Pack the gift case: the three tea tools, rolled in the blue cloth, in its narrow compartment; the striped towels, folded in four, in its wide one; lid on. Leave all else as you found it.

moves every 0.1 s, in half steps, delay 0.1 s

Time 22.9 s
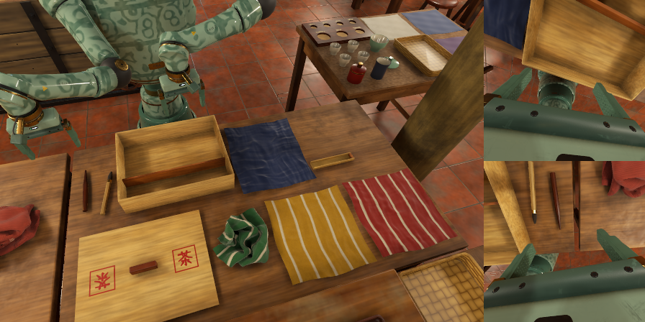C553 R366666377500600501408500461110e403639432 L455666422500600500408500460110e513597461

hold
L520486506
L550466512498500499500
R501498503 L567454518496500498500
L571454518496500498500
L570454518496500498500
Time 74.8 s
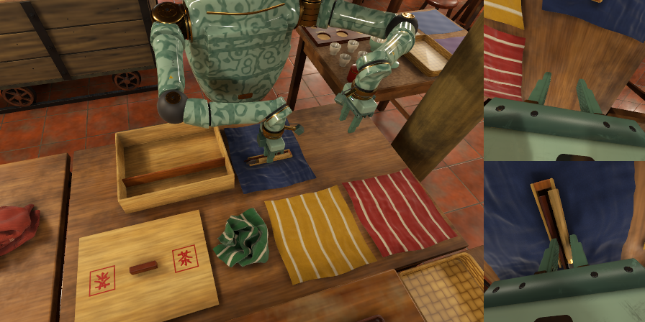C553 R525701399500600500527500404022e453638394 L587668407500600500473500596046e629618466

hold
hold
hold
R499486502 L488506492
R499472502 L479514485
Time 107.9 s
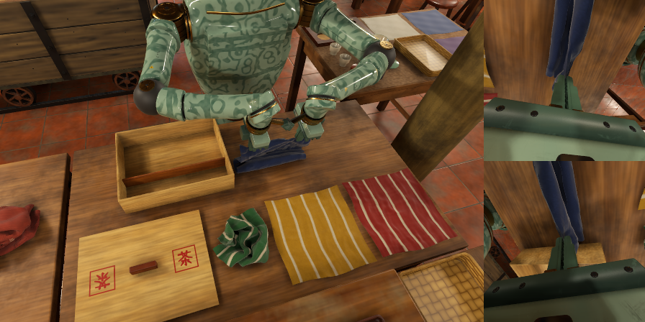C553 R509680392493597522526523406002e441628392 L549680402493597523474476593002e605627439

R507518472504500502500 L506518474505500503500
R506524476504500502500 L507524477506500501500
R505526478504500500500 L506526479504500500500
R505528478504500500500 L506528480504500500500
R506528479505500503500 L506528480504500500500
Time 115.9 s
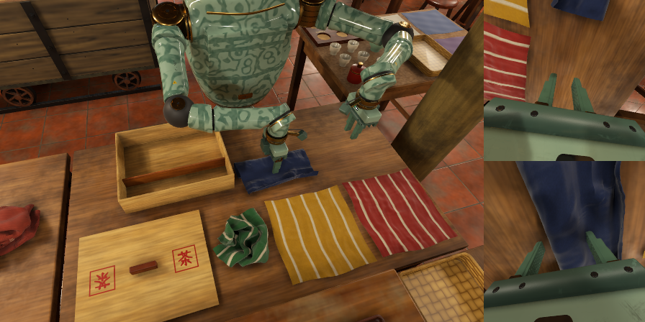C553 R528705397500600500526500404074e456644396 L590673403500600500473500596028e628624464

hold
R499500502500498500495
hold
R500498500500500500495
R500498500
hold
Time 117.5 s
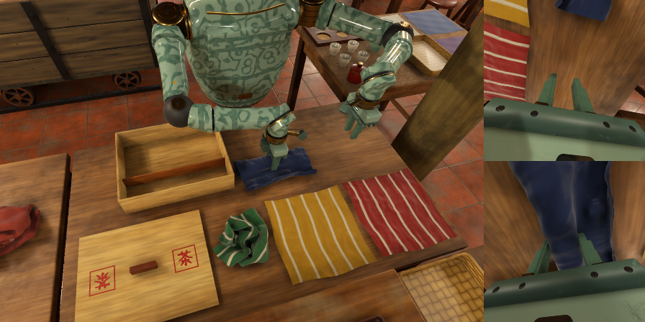C553 R528705397499600501527501404048e456644396 L590673403500600500473500596028e628624464

hold
R500500504
hold
hold
hold
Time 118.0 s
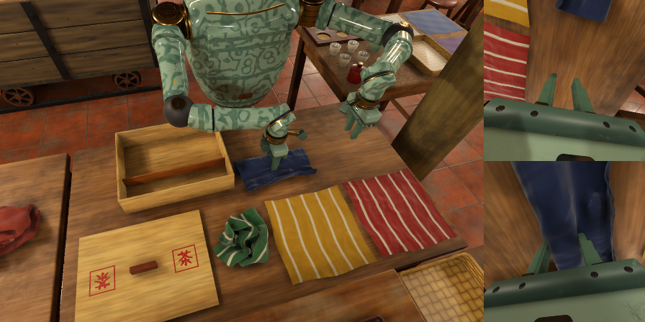C553 R528705397499600501527501404048e456644396 L590673403500600500473500596028e628624464

hold
hold
hold
hold
hold
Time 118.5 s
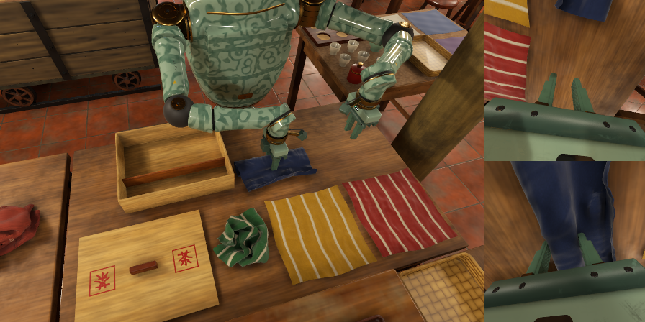C553 R528705397499600501527501404048e456644396 L590673403500600500473500596028e628624464

hold
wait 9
R500492500
R500484500
R502480501
R501480503
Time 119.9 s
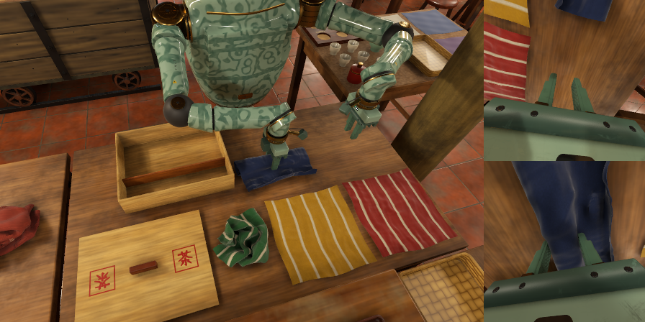C553 R528704397499600501527501404048e456643396 L590673403500600500473500596028e628624464

R501474503
R501464503
R500460504
R498460508500500500495
R500462504
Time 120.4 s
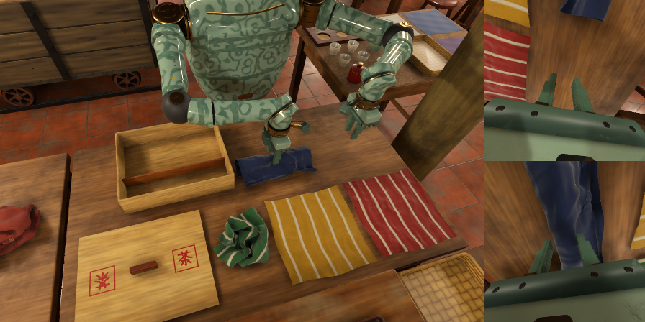C553 R528695397500600500527500404043e456638394 L590673403500600500473500596028e628624464

R501472503
R501488503502500501495
hold
R500500500500500500495
hold
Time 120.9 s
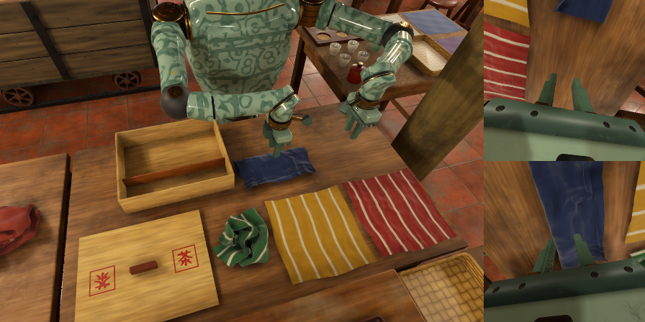C553 R528690398499600500527500404035e456634394 L590673403500600500473500596028e628624464

R499498502500500500495
R499498502
R500500500500500500495
R500500500
R499498502500500500495
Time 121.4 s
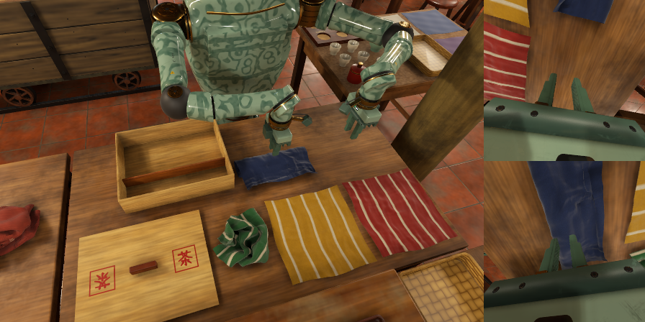C553 R528690398499600500527500404020e456634394 L590673403500600500473500596028e628624464

R499498502
R499500502500500500495
R500500500
R500498500500500500497
hold
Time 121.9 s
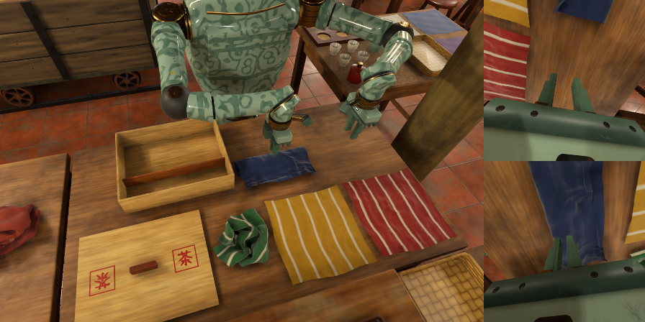C553 R528690398499600500527501404009e456634394 L590673403500600500473500596028e628624464

R499502502500500500525
R497508501
R498514499498500499540
R498516499498500499527
R498518499500500500538
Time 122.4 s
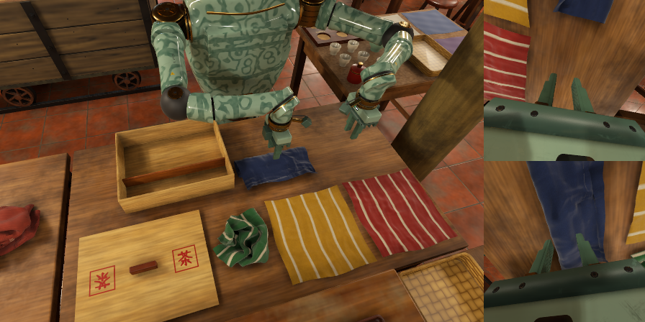C553 R528691397500600500527500404044e456635394 L590673403500600500473500596028e628624464

R496518498
R496518498
R498520499
R499524502
R499526502
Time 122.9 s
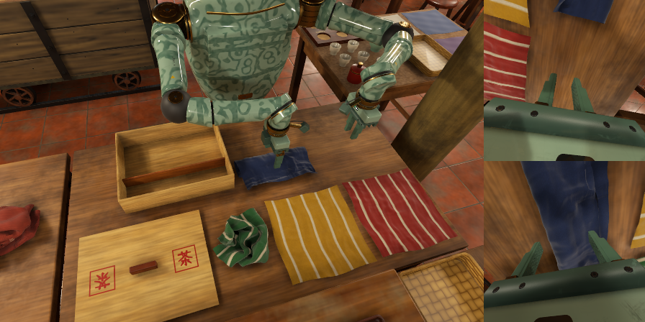C553 R528697397500600500527500404082e456638395 L590673403500600500473500596028e628624464

R499526502
R500526500
R500522500
R499512502
hold
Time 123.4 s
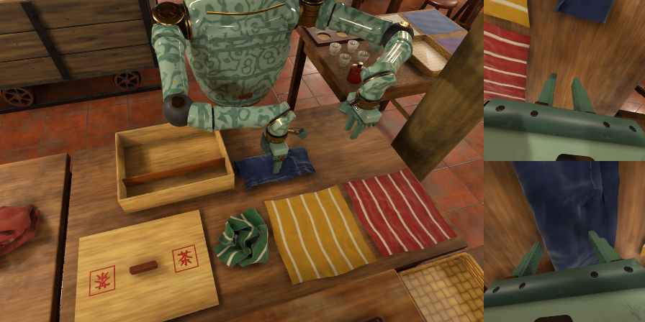C553 R528704397499600500527500404082e456643396 L590673403500600500473500596028e628624464

hold
hold
R500500500
R500502500
R500502500
R500502500
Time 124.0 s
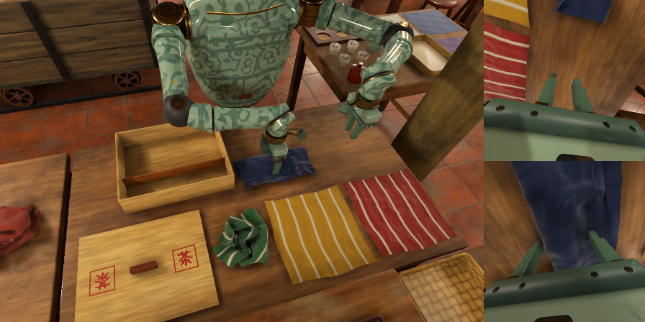C553 R528705397500600500527500404082e456644396 L590673403500600500473500596028e628624464

R499504502
R499504502
R500504500
R500504500
R499504502
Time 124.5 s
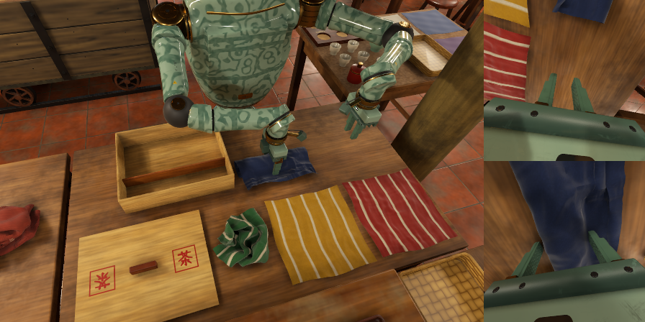C553 R528706397500600500527500404082e456644396 L590673403500600500473500596028e628624464

R499498502
hold
hold
hold
hold
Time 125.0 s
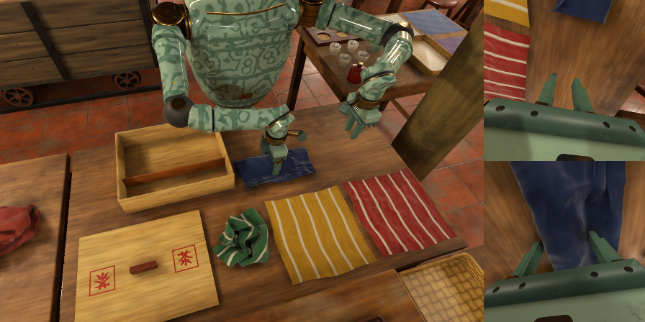C553 R528706397500600500527500404082e456644396 L590673403500600500473500596028e628624464

hold
R499500502500500500491
hold
hold
hold
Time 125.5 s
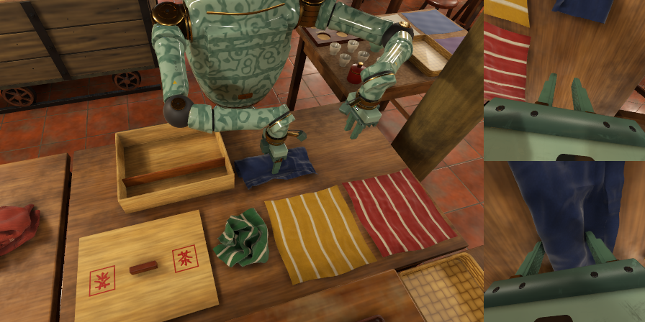C553 R528706397500600500527500404073e456644396 L590673403500600500473500596028e628624464

R500500500500500500490
hold
hold
hold
R499500502500500500490
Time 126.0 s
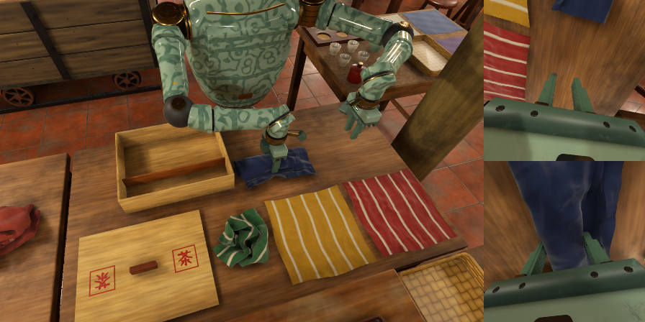C553 R528706397500600500527500404063e456644396 L590673403500600500473500596028e628624464

hold
hold
hold
R500500500500500500490
R500500500500500500490
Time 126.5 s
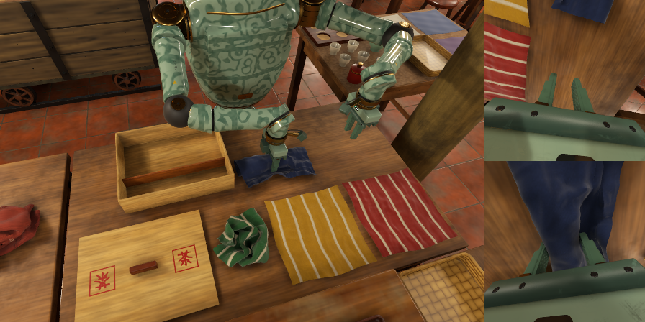C553 R528706397500600500527500404053e456644396 L590673403500600500473500596028e628624464

hold
hold
R499500506500500500490
R501500507503500499490
R498500508503500499490
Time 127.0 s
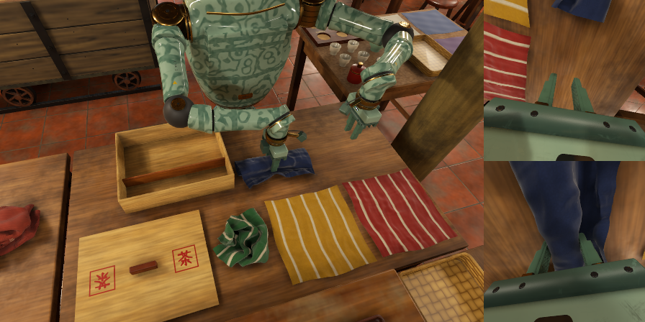C553 R528706396500600499527499404047e456644396 L590674403500600500473500596028e628624464

R499500515
hold
hold
hold
hold
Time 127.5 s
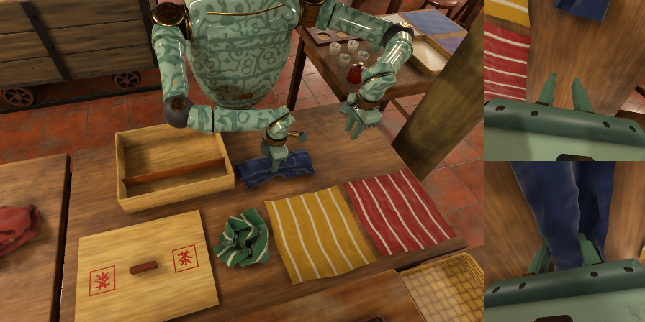C553 R528706395500600499527499404047e455644396 L591674403500600500473499596028e628624464

hold
hold
R499500515
hold
hold
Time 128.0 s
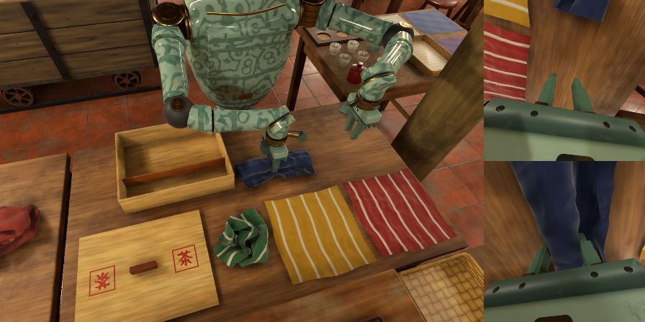C553 R528706395500600499527499404047e455644396 L591674403500600500473499596028e628624464

hold
hold
R499500515502500501500
hold
R498500508500500500490
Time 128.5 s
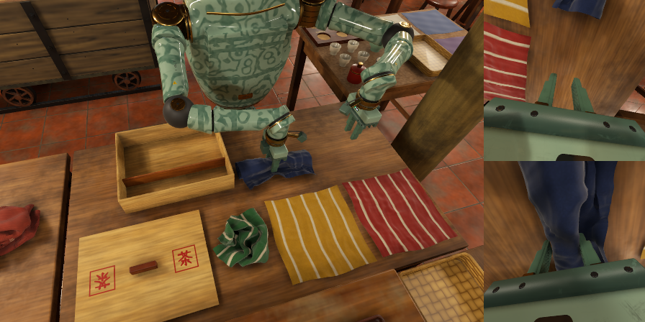C553 R528706396500600500527500404037e456644396 L591674403500600500473499596028e628624464

R498500499500500500490
R500500500500500500490
R500500500500500500490
R500500500500500500490
R499500497500500500490
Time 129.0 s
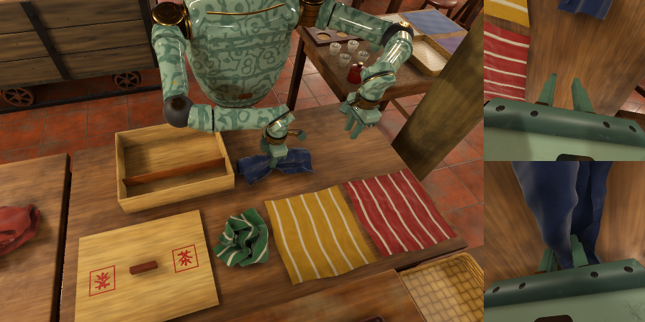C553 R528706397500600500527500404023e456644396 L590673403500600500473500596028e628624464

R499500497500500500490
R499500497498502499490
R500500496498504499490
hold
R501500489
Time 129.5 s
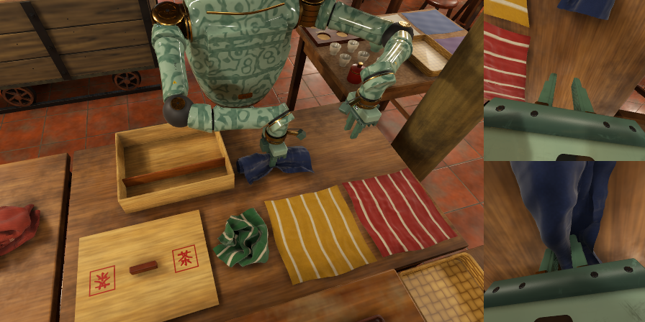C553 R528706399500600501528501404021e455645397 L590673403500600500473500596028e628624464

hold
hold
hold
hold
hold
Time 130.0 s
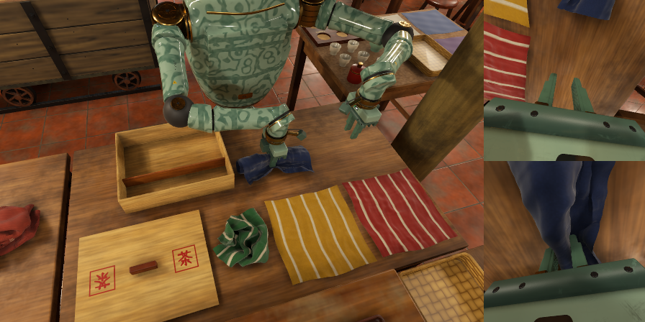C553 R528706398500600501528501404020e456645396 L590673403500600500473500596028e628624464

hold
hold
hold
hold
hold
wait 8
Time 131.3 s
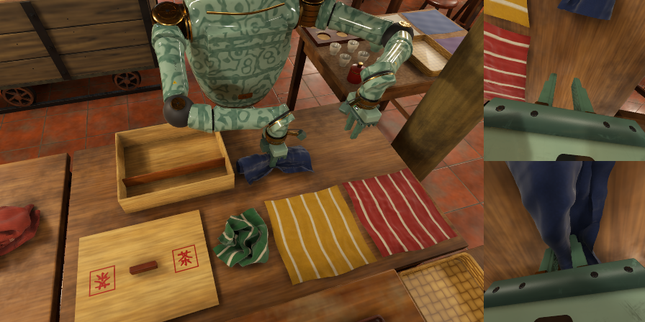C553 R528706398500600501528501404020e456645396 L590673403500600500473500596028e628624464

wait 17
R501498494
R501496494
R499494493
R499494493
R501494494
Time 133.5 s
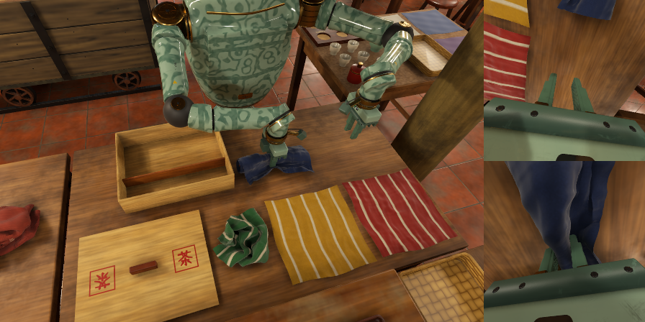C553 R528706398500600501528501404020e456644396 L590673403500600500473500596028e628624464

R501494494
R501494494
hold
hold
hold
hold
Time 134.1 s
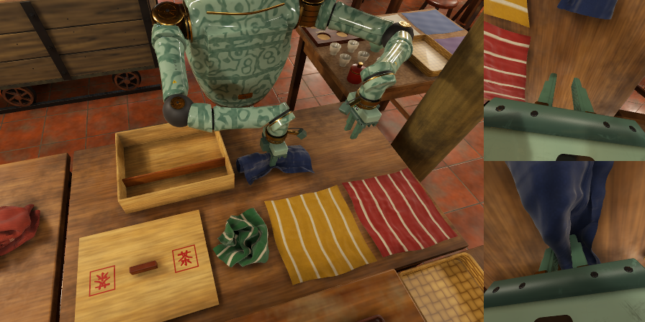C553 R528705398500600501528501404020e455644396 L590673403500600500473500596028e628624464

hold
hold
hold
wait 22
R501494494
R501490494
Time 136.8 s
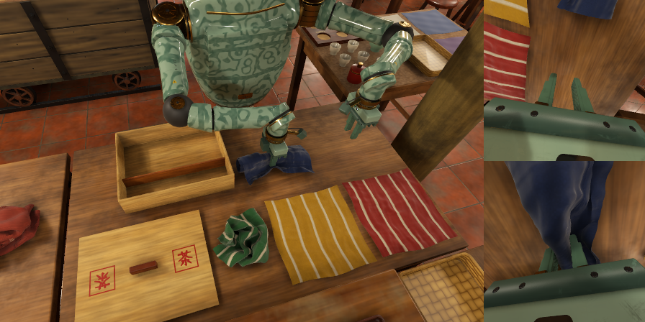C553 R528705398500600501528501404020e455644396 L590673403500600500473500596028e628624464

R501488494
R501488494498504499500
R500484496
R500482496
R501480494
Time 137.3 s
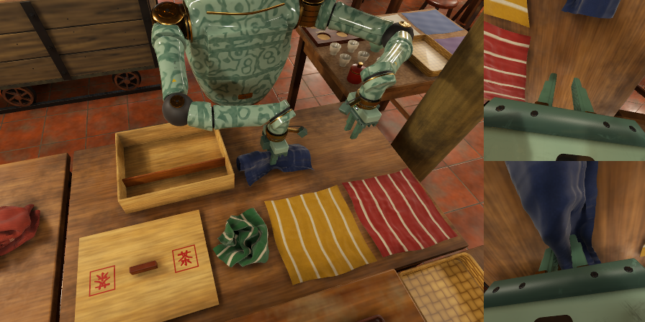C553 R528702398500600501528501404020e455642396 L590673403500600500473500596028e628624464

R501478494
R501478494
R501480494
R500480496
R500480496
